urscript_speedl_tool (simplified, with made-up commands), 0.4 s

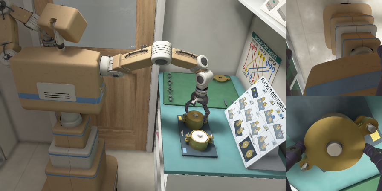R 317 817 1004, -1 100 -1, -79 0 62, 84, tips 0 -51 146, 0 50 147. L -517 724 1311, 0 100 0, 100 0 -6, 126, tips 0 75 146, 0 -74 147. Base. Camera 895, 2 57 82, 100 -4 0

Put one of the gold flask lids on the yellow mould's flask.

right: speedl(in_tool([0.002, 0.000, 0.001, 0.00, 0.00, 0.00]), a=5)
right: rq_move(58)
right: set_thumb([0.000, -0.046, 0.000])
right: set_index([0.000, 0.057, 0.001])
left: speedl(in_tool([0.000, 0.001, 0.000, 0.00, 0.00, 0.00]), a=5)
left: rq_move(0)
left: set_thumb([0.000, 0.000, 0.000])
left: set_index([0.000, 0.000, 0.000])
set_base([0.000, 0.000, 0.000])
